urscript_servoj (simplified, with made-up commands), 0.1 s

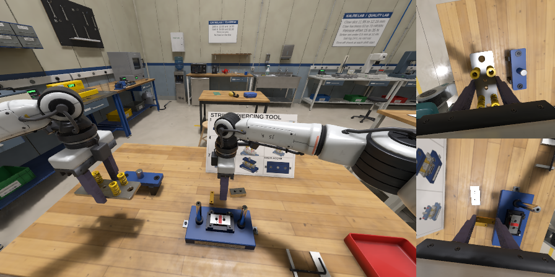R joints 96 8 -99 71 -81 85 -28, 510 -8 77, -1 -1 -100, -100 -2 1, 55. L joints 102 69 -88 111 -81 100 -45, 406 334 159, 0 0 -100, 100 2 0, 58. Torso joints 387. Base. Camera 160 10 500, 86 9 -51, 11 -99 0
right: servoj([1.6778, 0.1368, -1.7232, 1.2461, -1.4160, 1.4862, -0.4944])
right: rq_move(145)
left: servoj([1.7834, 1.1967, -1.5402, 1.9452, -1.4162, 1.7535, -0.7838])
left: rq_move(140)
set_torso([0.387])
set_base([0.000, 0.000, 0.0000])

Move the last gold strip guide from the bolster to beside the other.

right: servoj([1.6073, 0.1095, -1.7584, 1.1842, -1.4689, 1.4164, -0.5246])
right: rq_move(164)
left: servoj([1.7880, 1.1960, -1.5365, 1.9454, -1.4113, 1.7592, -0.7817])
left: rq_move(160)
set_base([0.000, 0.000, -0.0002])
